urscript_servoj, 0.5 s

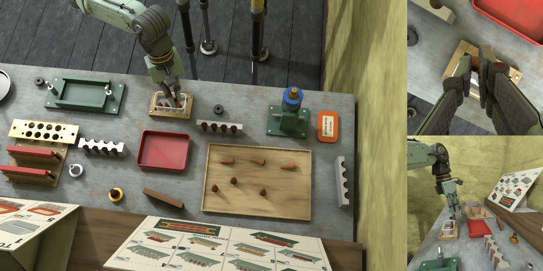R joints 70 94 -62 127 103 -95 -153, 624 -12 109, 24 14 -96, 54 -84 1, 7. Torso joints 535. Camera 1135 264 1130, -37 -15 -92, -21 97 -8
servoj([1.2240, 1.6398, -1.0833, 2.2207, 1.7921, -1.6660, -2.6636])
rq_move(240)
set_torso([0.535])

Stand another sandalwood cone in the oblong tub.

servoj([1.3195, 1.6140, -1.0442, 2.2927, 1.8420, -1.6824, -2.6951])
rq_move(245)
set_torso([0.534])
